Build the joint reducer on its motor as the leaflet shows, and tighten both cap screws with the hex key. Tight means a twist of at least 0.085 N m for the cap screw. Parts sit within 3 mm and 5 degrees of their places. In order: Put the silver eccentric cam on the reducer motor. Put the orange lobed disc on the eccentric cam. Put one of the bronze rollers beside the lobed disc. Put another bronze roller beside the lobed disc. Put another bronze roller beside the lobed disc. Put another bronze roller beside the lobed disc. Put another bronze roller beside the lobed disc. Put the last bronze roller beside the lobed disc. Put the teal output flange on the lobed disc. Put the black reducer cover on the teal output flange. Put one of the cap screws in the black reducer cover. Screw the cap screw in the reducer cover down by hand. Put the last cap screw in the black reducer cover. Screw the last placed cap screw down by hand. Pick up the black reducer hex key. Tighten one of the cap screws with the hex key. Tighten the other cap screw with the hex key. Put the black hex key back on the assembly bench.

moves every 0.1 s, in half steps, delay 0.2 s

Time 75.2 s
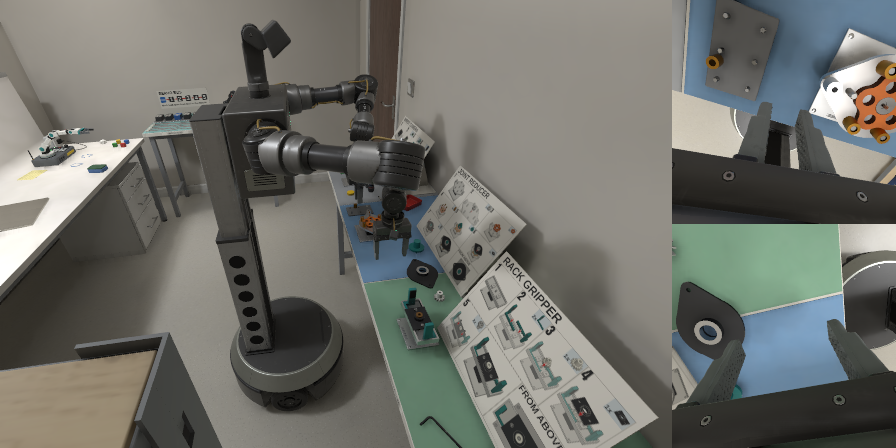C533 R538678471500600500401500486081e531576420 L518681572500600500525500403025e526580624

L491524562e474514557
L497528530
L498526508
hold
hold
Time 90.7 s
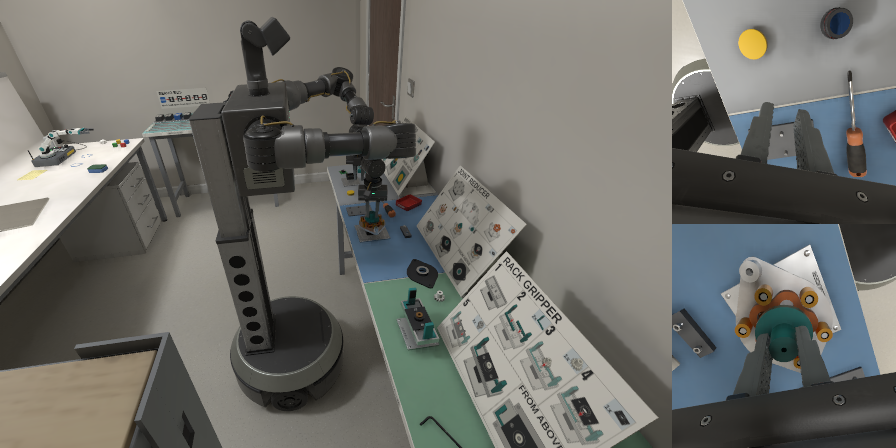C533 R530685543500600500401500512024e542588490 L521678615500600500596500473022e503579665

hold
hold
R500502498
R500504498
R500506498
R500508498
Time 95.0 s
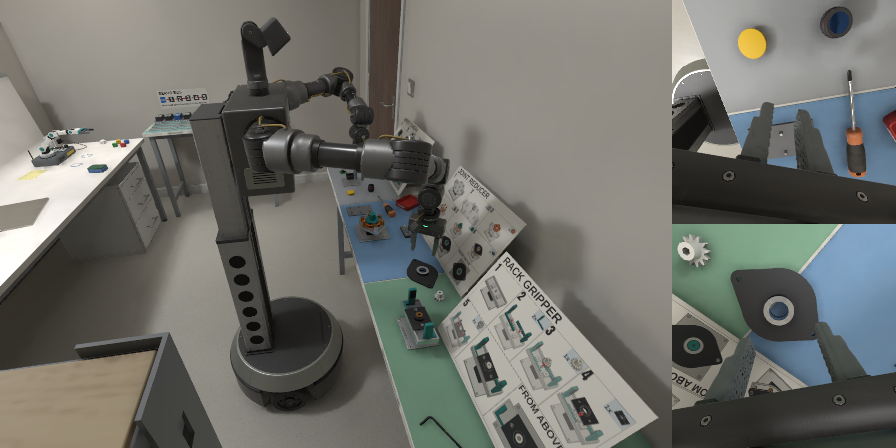C533 R568682478499600500412499547060e539580436 L521678615500600500596500473022e503579665

hold
R500500500
hold
R500510500
R500528500
R500550500
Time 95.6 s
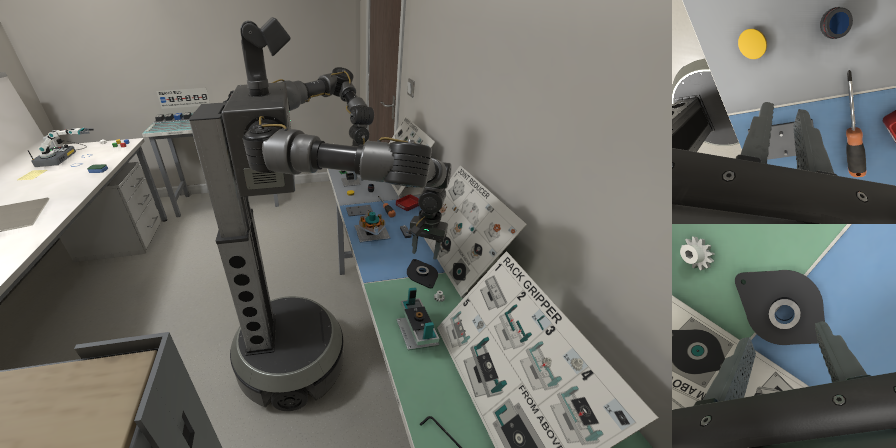C533 R568683477500600500412500547060e538582435 L521678615500600500596500473022e503579665

R500564502
R500564502
R500552502
R500538500
R498530500
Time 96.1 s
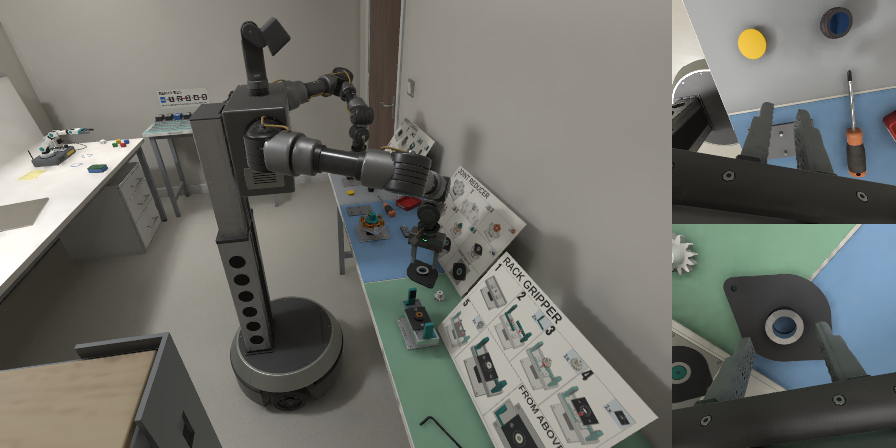C533 R568695478499600500412500547060e539590437 L521678615500600500596500473022e503579665

R499522498
hold
R502502500
hold
hold
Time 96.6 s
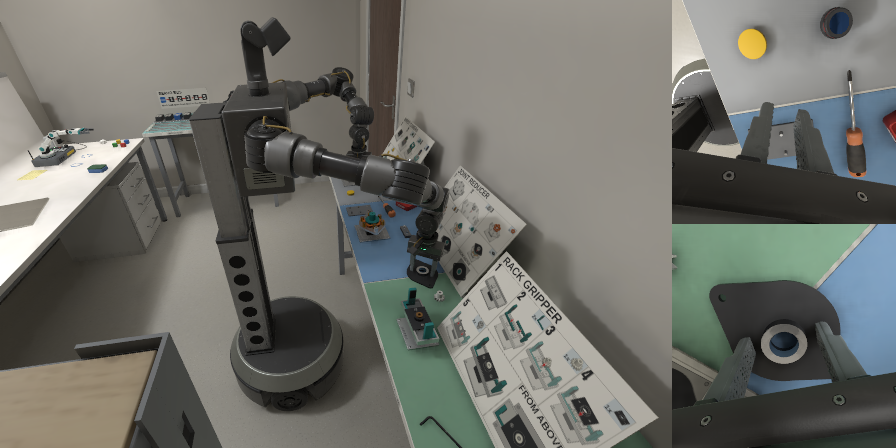C533 R568703477500600500412500547060e539595439 L521678615500600500596500473022e503579665

R500500500500500500460
R500500500500500500460
R500500500500500500460
R498500500500500500460
R500500500500500500490
R500500500498500500490
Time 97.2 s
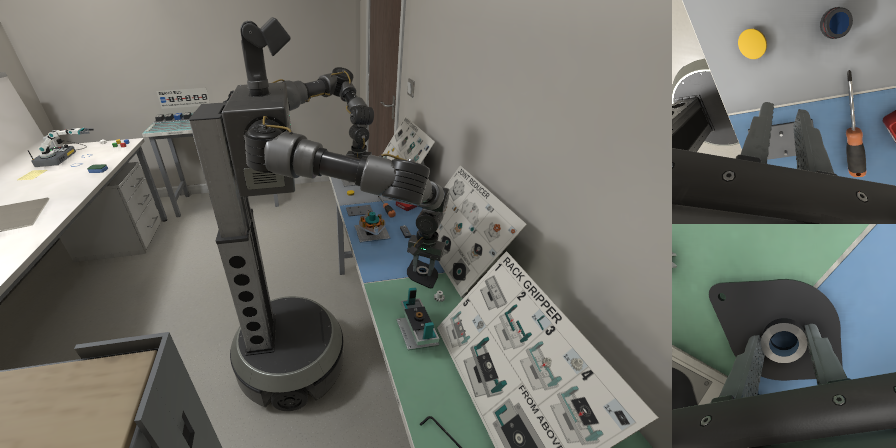C533 R568703478500600500412500547041e539595439 L521678615500600500596500473022e503579665

R500500500498500500490
hold
hold
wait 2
R500478500
R500454500
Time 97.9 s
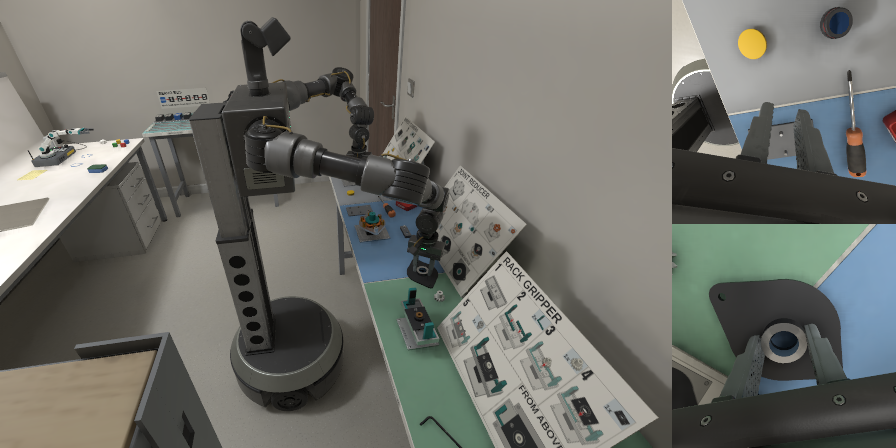C533 R568703478500600500412500547041e539595439 L521678615500600500596500473022e503579665

R499420504
R491400512
R478392538502502500500
R462404565e505438520
R447436590500502502500e515458547
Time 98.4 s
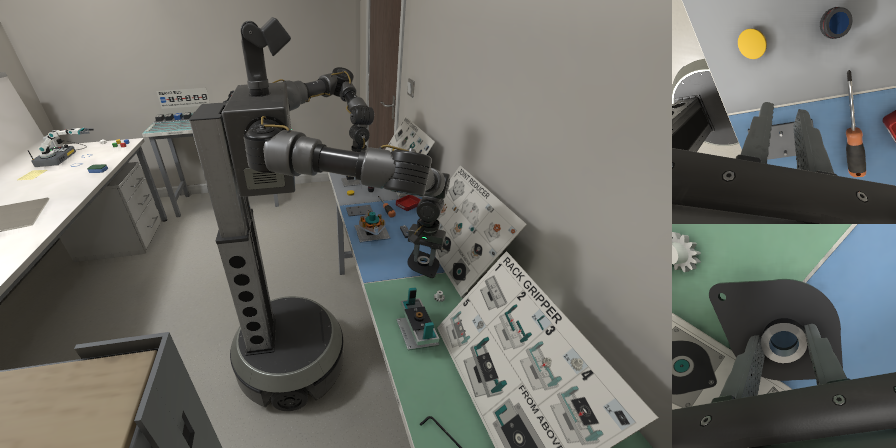C533 R568689478500600499412501547041e539586436 L521678615500600500596500473022e503579665

R439464607e521478567
R433486613500502502500
R433496613500502500500
R431498613500502500500
R433500613500502500500
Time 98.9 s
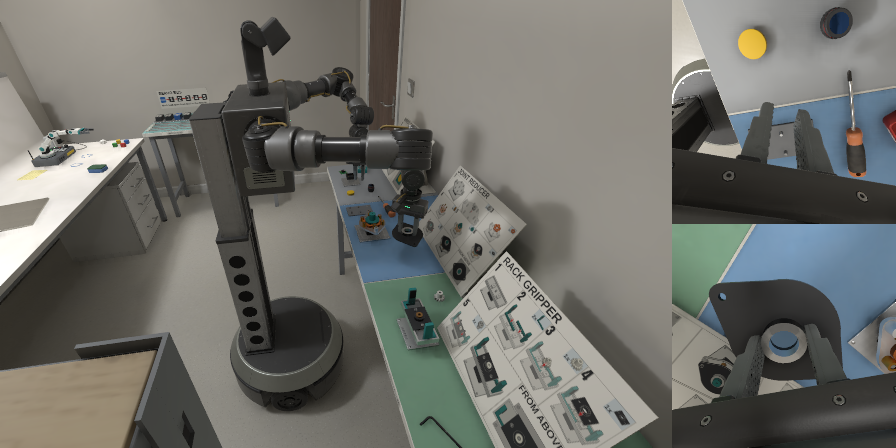C533 R555674501500600500413500549041e542577448 L521678615500600500596500473022e503579665

R431502613500502500500
R434504611502502500500
R438504602502502500500e493506603
R448506586500502500500e489494596
R465514557500502500500e489490571
